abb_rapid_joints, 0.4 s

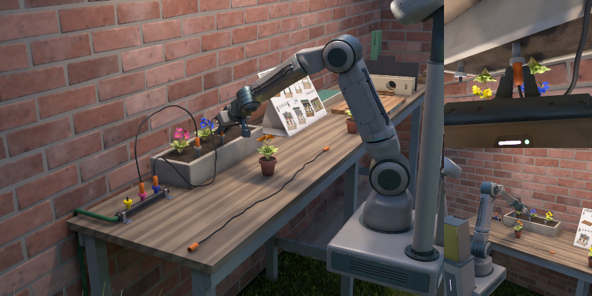R joints -14 18 -13 106 -60 21 81, 674 -46 138, 69 -34 -65, 44 90 0, 15. Torso joints 363. Base. Camera -313 1516 681, 51 -80 -31, -85 -52 -4
MoveAbsJ [-14.1,17.7,-12.6,106.4,-60.2,21.5,80.6], vmax, fine, tool0;
g_MoveTo 14.6;
Set_torso [363.5];
Set_base [0.0,0.0,0.0];

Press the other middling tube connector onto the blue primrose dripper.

MoveAbsJ [-13.8,17.6,-12.1,105.9,-59.1,22.4,79.5], vmax, fine, tool0;
g_MoveTo 29.7;
Set_torso [364.5];
